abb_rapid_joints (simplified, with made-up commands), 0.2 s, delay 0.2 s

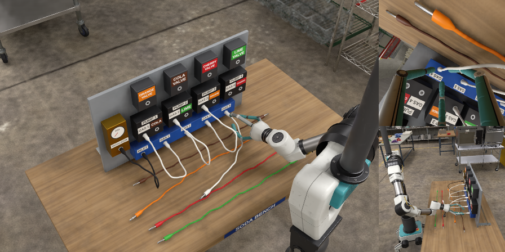R joints 4 56 -52 95 -50 -46 27, 586 -389 80, 91 -20 -35, 21 98 0, 41, tips 0 -27 200, 23 14 200, -23 14 200. Torso joints 469. Base. Camera -214 737 1492, 47 -50 -73, -73 -68 -1
MoveAbsJ [4.2,56.5,-51.9,95.4,-50.2,-46.5,27.3], v10, fine, tool0;
g_MoveTo 41.0;
Set_thumb [0.0,-26.9,200.0];
Set_index [23.1,13.7,199.9];
Set_middle [-23.3,13.7,199.6];
Set_torso [469.0];
Set_base [0.0,0.0,0.0];

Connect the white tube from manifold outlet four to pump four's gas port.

MoveAbsJ [6.3,75.7,-56.2,121.7,-19.7,-44.2,5.8], v600, fine, tool0;
g_MoveTo 40.3;
Set_thumb [0.0,-26.3,199.5];
Set_index [23.0,13.6,200.0];
Set_middle [-22.4,13.6,199.4];
Set_base [0.1,0.0,0.0];
